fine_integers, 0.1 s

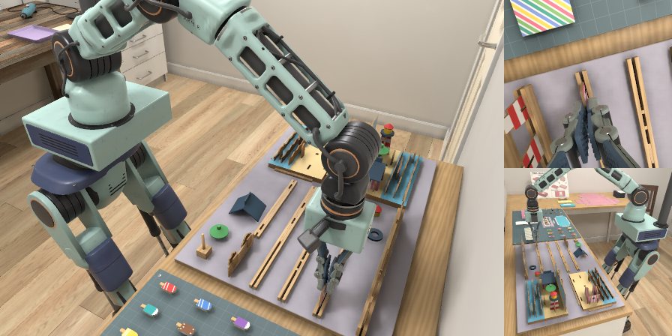R 633 -103 75, 0 0 -100, -100 -1 0, 2. Base. Camera 718 -564 662, -37 71 -60, 88 47 1
63286,-10338,7474,-22286,22130,-48,171,0,0,0

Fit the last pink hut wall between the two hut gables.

62446,-7901,8660,-23167,21209,-47,0,-4,-3,0
